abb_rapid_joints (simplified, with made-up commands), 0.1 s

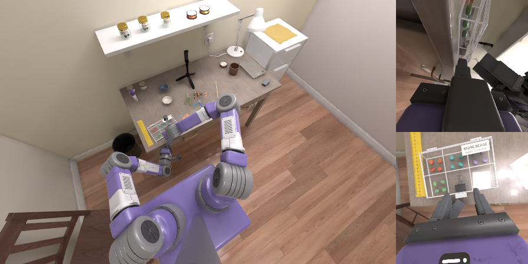R joints 39 76 48 117 45 -62 88, 490 -93 67, 49 4 -87, 9 -100 0, 53. L joints 10 100 6 98 142 82 -123, 470 -79 17, 81 -58 -10, 8 -6 99, 0. Torso joints 257. Camera 24 -32 941, 38 -23 -89, -52 -85 0
T_ROB_R: MoveAbsJ [38.9,76.5,48.1,117.2,45.5,-61.7,88.2], v10, fine, tool0;
T_ROB_R: g_MoveTo 52.6;
T_ROB_L: MoveAbsJ [9.7,99.5,6.1,97.9,141.5,82.3,-123.0], v10, fine, tool0;
T_ROB_L: g_MoveTo 0.0;
Set_torso [256.8];

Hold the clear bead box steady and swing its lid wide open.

T_ROB_R: MoveAbsJ [38.1,76.9,48.3,116.8,46.2,-62.5,88.9], v60, fine, tool0;
T_ROB_R: g_MoveTo 46.6;
T_ROB_L: MoveAbsJ [9.5,99.6,6.2,97.8,141.6,82.2,-123.0], v20, fine, tool0;
